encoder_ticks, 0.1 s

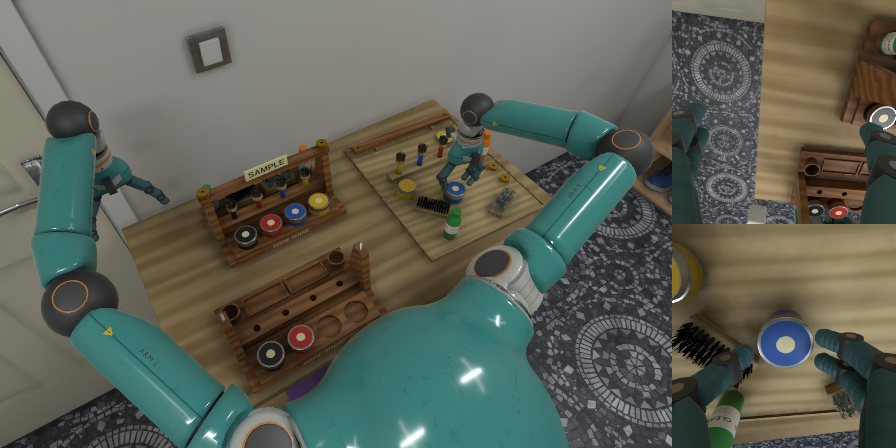R joints 84 116 -65 108 -74 77 -65, 410 -495 69, 0 -1 -100, -17 -99 1, 52, tips 0 -35 146, 12 34 147, -12 34 147. L joints 130 54 -76 51 -81 107 -63, 645 238 225, 0 0 -100, 0 -100 0, 126, tips 0 75 145, 12 -74 147, -12 -74 147. Torso joints 365. Base. Camera -68 218 924, 51 -35 -79, -58 -82 -1
3007,3368,1307,3277,1209,2925,1309,52,0,-35,146,12,34,147,-12,34,147,3525,2662,1181,2623,1129,3261,1331,126,0,75,145,12,-74,147,-12,-74,147,365,0,0,2048

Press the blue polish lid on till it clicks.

3005,3360,1313,3284,1188,2936,1327,34,0,-27,146,12,27,147,-12,27,147,3525,2662,1181,2623,1129,3261,1331,126,0,75,145,12,-74,147,-12,-74,147,365,0,0,2048
